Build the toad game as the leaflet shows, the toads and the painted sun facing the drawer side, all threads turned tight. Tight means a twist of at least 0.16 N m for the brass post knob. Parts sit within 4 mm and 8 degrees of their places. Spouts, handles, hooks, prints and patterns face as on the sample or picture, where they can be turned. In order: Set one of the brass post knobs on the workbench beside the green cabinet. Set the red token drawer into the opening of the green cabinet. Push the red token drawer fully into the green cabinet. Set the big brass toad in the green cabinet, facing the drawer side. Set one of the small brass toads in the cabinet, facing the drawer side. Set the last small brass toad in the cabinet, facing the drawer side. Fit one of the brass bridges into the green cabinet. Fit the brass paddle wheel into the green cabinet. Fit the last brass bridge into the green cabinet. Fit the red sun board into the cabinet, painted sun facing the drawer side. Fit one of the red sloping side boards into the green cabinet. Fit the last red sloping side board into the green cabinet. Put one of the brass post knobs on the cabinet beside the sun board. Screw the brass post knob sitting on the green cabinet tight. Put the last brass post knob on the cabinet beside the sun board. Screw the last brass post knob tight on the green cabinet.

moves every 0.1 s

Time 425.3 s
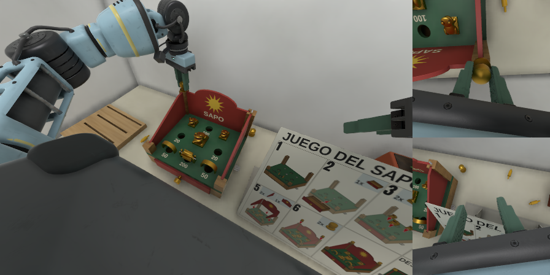C552 R573549293504582557600500494049e625544223 L477578374500600500429500570026e415534330

L500500500500499500512
L500500499500495500500
L501500498499488500500
L500500499499471500500
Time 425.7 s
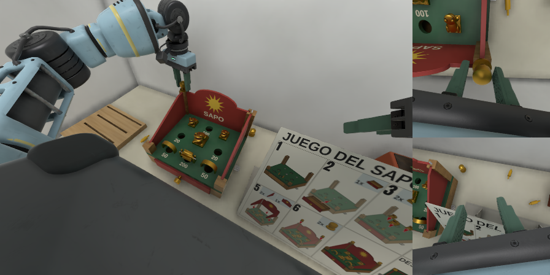C552 R573549293504582557600500494049e625544223 L477578374500600499420500559038e415534330

L500500500500455500500
L500500500500449500500
L500500500500448500500
L500500500500447500500e500498500
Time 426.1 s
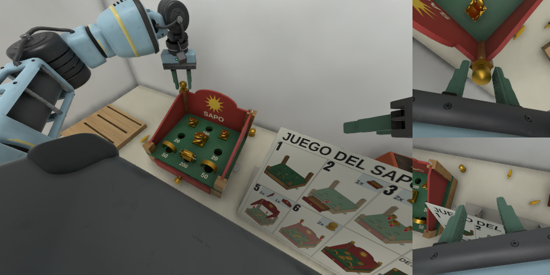C552 R573549293504582557600500494049e625544223 L477578374500600500401500487038e415535330

L500500500500447500500
L500500500500447500500
L500500500499447500500
L500500500499447500500e499497499
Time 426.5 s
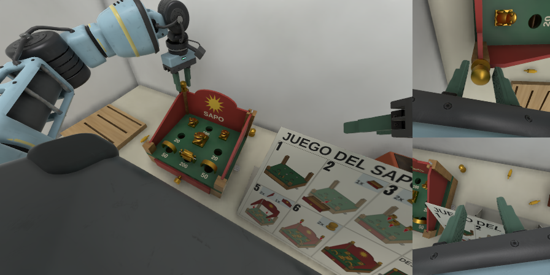C552 R573549293504582557600500494049e625544223 L477578374500600499440500420038e415534330

L500500500500447500500
L500500500500447500500
L500500500500447500500
L500500500500447500500
